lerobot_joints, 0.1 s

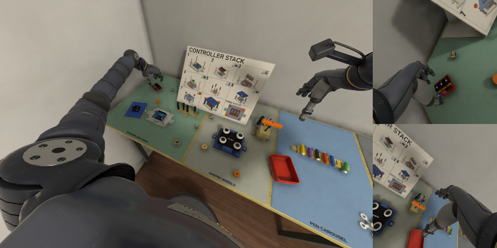R joints 84 42 -58 115 -118 103 -118, 525 -158 1093, 0 0 -100, 100 0 0, 96, tips 15 -12 123, 21 106 124, 4 106 125, -13 107 122, -28 104 102. L joints 54 51 -32 51 73 -62 -49, 657 532 870, 9 18 -98, -88 47 0, 42, tips 15 -7 125, 15 -86 126, 6 -43 75, -10 -40 66, -21 -39 59. Torso joints 659. Head 27 53. Camera 117 34 1361, 53 27 -80, 45 -89 0
{"right_j1.pos": 84.2, "right_j2.pos": 41.7, "right_j3.pos": -57.9, "right_j4.pos": 115.4, "right_j5.pos": -117.9, "right_j6.pos": 103.0, "right_j7.pos": -118.5, "right_grip.pos": 100, "right_thumb_x.pos": 14.9, "right_thumb_y.pos": -12.0, "right_thumb_z.pos": 123.1, "right_index_x.pos": 21.1, "right_index_y.pos": 105.6, "right_index_z.pos": 124.2, "right_middle_x.pos": 3.9, "right_middle_y.pos": 106.3, "right_middle_z.pos": 125.3, "right_ring_x.pos": -12.5, "right_ring_y.pos": 106.7, "right_ring_z.pos": 121.6, "right_little_x.pos": -28.2, "right_little_y.pos": 104.3, "right_little_z.pos": 102.2, "left_j1.pos": 53.7, "left_j2.pos": 50.7, "left_j3.pos": -32.2, "left_j4.pos": 51.0, "left_j5.pos": 73.4, "left_j6.pos": -61.8, "left_j7.pos": -48.8, "left_grip.pos": 44, "left_thumb_x.pos": 15.4, "left_thumb_y.pos": -7.5, "left_thumb_z.pos": 124.8, "left_index_x.pos": 15.3, "left_index_y.pos": -85.7, "left_index_z.pos": 125.6, "left_middle_x.pos": 6.1, "left_middle_y.pos": -43.4, "left_middle_z.pos": 74.7, "left_ring_x.pos": -9.9, "left_ring_y.pos": -40.1, "left_ring_z.pos": 66.3, "left_little_x.pos": -21.0, "left_little_y.pos": -38.8, "left_little_z.pos": 59.5, "t1.pos": 658.6, "pan.pos": 27.0, "tilt.pos": 53.3}

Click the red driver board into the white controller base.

{"right_j1.pos": 84.2, "right_j2.pos": 41.7, "right_j3.pos": -57.9, "right_j4.pos": 115.4, "right_j5.pos": -117.9, "right_j6.pos": 103.0, "right_j7.pos": -118.5, "right_grip.pos": 100, "right_thumb_x.pos": 14.9, "right_thumb_y.pos": -12.0, "right_thumb_z.pos": 123.1, "right_index_x.pos": 21.1, "right_index_y.pos": 105.6, "right_index_z.pos": 124.3, "right_middle_x.pos": 3.9, "right_middle_y.pos": 106.3, "right_middle_z.pos": 125.3, "right_ring_x.pos": -12.6, "right_ring_y.pos": 106.7, "right_ring_z.pos": 121.6, "right_little_x.pos": -28.2, "right_little_y.pos": 104.3, "right_little_z.pos": 102.2, "left_j1.pos": 53.1, "left_j2.pos": 50.5, "left_j3.pos": -32.1, "left_j4.pos": 51.0, "left_j5.pos": 73.3, "left_j6.pos": -61.1, "left_j7.pos": -48.9, "left_grip.pos": 44, "left_thumb_x.pos": 15.4, "left_thumb_y.pos": -7.7, "left_thumb_z.pos": 124.8, "left_index_x.pos": 15.3, "left_index_y.pos": -85.9, "left_index_z.pos": 125.6, "left_middle_x.pos": 6.1, "left_middle_y.pos": -43.5, "left_middle_z.pos": 75.0, "left_ring_x.pos": -9.3, "left_ring_y.pos": -40.2, "left_ring_z.pos": 66.4, "left_little_x.pos": -21.5, "left_little_y.pos": -38.9, "left_little_z.pos": 59.3, "t1.pos": 658.7, "pan.pos": 26.9, "tilt.pos": 53.3}
